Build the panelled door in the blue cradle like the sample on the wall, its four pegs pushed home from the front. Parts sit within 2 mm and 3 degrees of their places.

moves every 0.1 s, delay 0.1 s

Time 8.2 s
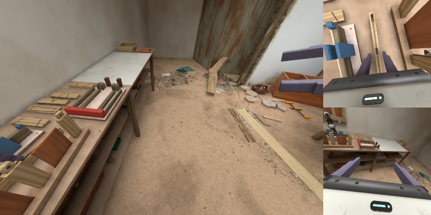C542 R571528313428538559556482581128e625572245 L348613294505596528599499483042e363555203 E494543

hold
hold
L500500500
E502500
E516497
E543493
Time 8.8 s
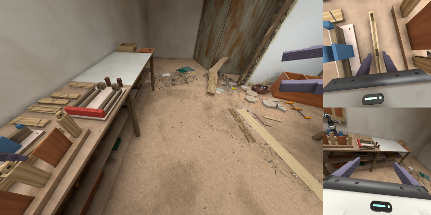C542 R572528312428538559557482580128e625572245 L348617296505596529598500483042e363555204 E495543

E576488
E608483
E630479
E641477
E639478
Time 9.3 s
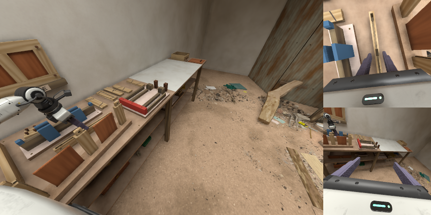C538 R603530266465538586588482544128e618574182 L398618358519596523578500438042e368557269 E523538

E625480
E599484
E564490
hold
hold
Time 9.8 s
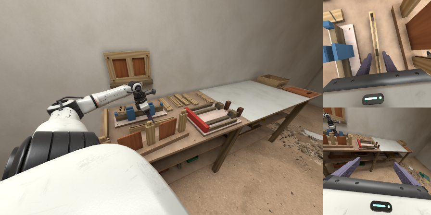C533 R608532202517538591598482489128e574576123 L485621389528596509533500405042e411559332 E555533

hold
hold
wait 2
L502506501
L504513501
L505517502501500501500
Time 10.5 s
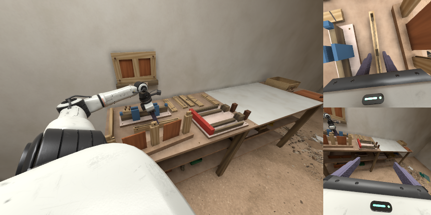C532 R607532199519538591597482487128e572576121 L489622390528596508530500405042e415559334 E557533

L506518502
L506516502
L504513501
L502507501
hold
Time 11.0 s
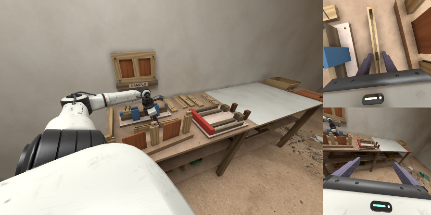C532 R607532199519538591597482487128e572576121 L492631391527596509530501405042e417556336 E557533

L500500500
L500501500500500500460
L500501500500500500460
L500500500500500500460
L500499500500500500462
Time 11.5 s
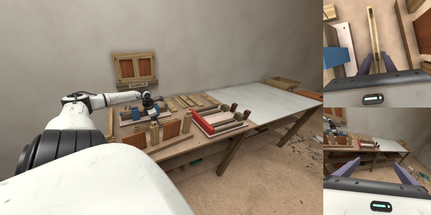C532 R607532199519538591597482487128e572576121 L492631391527596509530501405038e417556337 E557533

hold
hold
L500498500
L500490500
L500481499
L500474499
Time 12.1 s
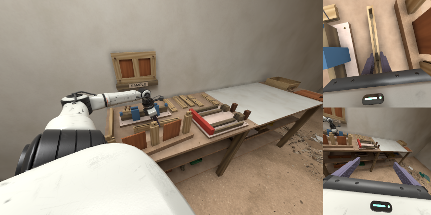C532 R607532199519538591598482487128e572576121 L492630391527596509530501405022e417556336 E557533

L500469500
L498460503
L495454507
L486460517
L477469528500499500500
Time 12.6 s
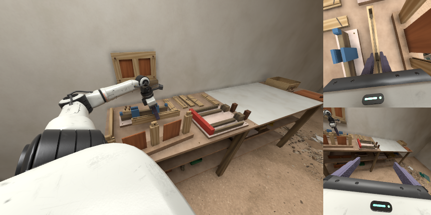C532 R607532199519538591597482487128e572576121 L492613391527596509530501405022e417555336 E557533

L471477535
L469481538500498500500
L469483539
L470485538
L474496532501499500500
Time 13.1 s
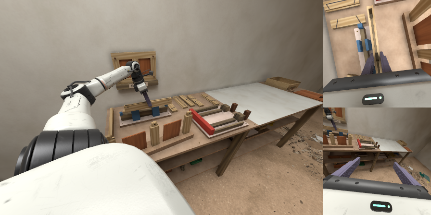C532 R607532199519538591597482487128e572576121 L476598410528596509532499405022e420546340 E557533

L480508524501498501500
L489517514
L496519506
L499513501
hold
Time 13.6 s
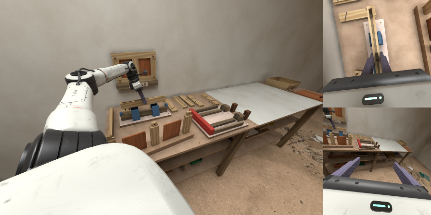C532 R607532199519538591598482487128e572576121 L468602421527596510533500406022e426537343 E557533

hold
hold
L501504500
L501508500
L500509500
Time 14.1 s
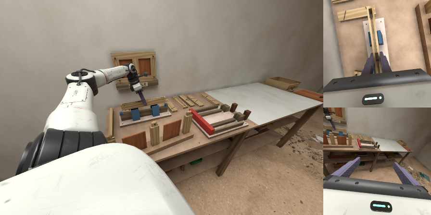C532 R607532199519538591597482487128e572576121 L468604421527596510534500406022e426537343 E557533

L500508500
L500509500
L500510500
L500511500
L500510500
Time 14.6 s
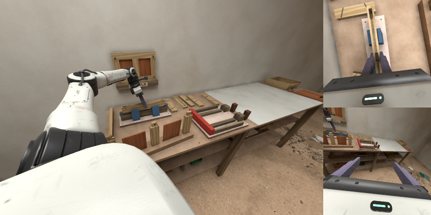C532 R607532199519538591597482487128e572576121 L468610421527596510534500406022e426537343 E557533

L500510500
L500511500
L500506500
hold
hold
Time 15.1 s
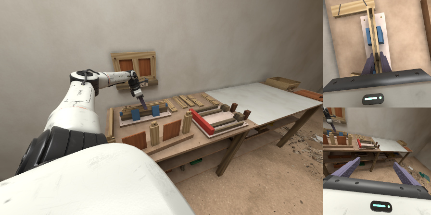C532 R607532199519538591598482487128e572576121 L468614421526596510533501406022e427537344 E557533

hold
L500503500500500499520
hold
hold
hold
hold
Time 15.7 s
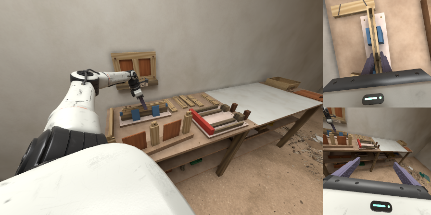C532 R607532199519538591598482487128e572576121 L468614421526596510533500406035e427537344 E557533

hold
L498493500
L495483499
L493475498
L493469496
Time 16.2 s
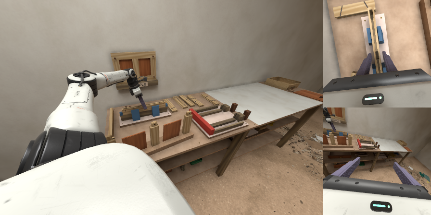C532 R607532199519538591598482487128e572576121 L466610421527596510534500406042e425538343 E557533

L498466494
L509465491499500501500
L522470485498499503500
L534478477498499504500
L540485472498499505500
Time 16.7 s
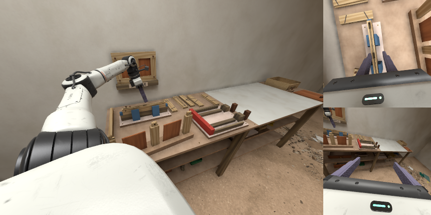C532 R607532199519538591597482487128e572576121 L472593415525596509534500406042e423539342 E557533

L542487471498499505500e508486504
L542487471498498504500
L542488471497498504500
L542486472497499504500
L542487472498499504500
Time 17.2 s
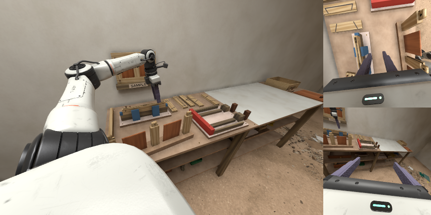C532 R607532199519538591597482487128e572576121 L494585399515599506537500407042e428531344 E557533

L542487471498498503500
L542486471498498503500
L542486472498499504500
L542486472498499504500e538478500
L542486472497499504500
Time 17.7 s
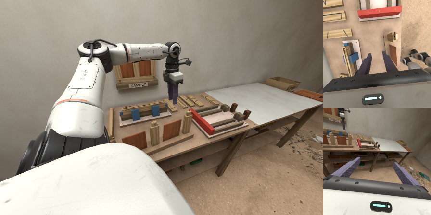C532 R607532199519538591597482487128e572576121 L517578384507600504540501408042e445515345 E557533

L542486472497499504500
L537494476498499503500
L527510482499499502500
L515520490
L506523497
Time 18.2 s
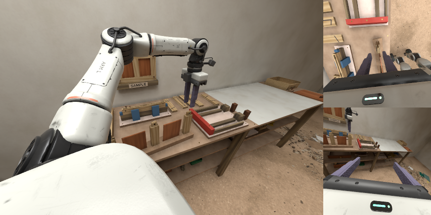C532 R607532199519538591597482487128e572576121 L535576372500600500542500409042e465506343 E557533

L501518500
hold
L499502500
hold
hold
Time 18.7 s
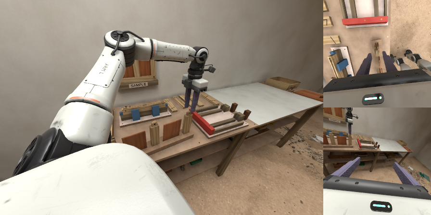C532 R607532199519538591597482487128e572576121 L536583370501600500542500409042e466508344 E557533

L500510500
L500520500e501508504
L500526500500499501500e502511505
L500526500
L500527500
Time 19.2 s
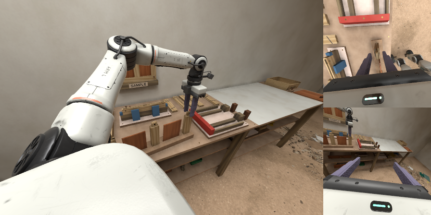C532 R607532199519538591598482487128e572576121 L536592370500600500542500409042e466511345 E557533

L500527500
L499525500
L500521500
L500512500
hold
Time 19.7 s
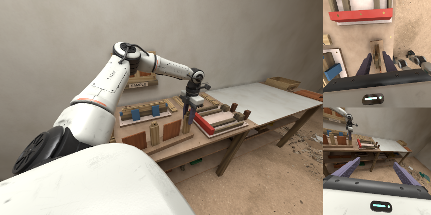C532 R607532199519538591598482487128e572576121 L536604370500600500543500409042e468516347 E557533

hold
L500500500500500500460
L500500500500500500460
L500500500500500500460
hold
L500500500500500500469
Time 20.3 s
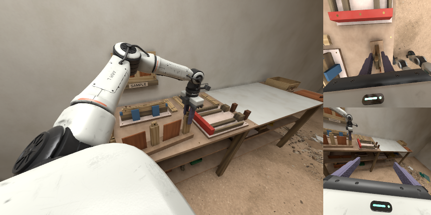C532 R607532199519538591598482487128e572576121 L536605370500600500542500409022e468516347 E557533

hold
L500498500
L500490500
L500481500
L500476500
L500473500
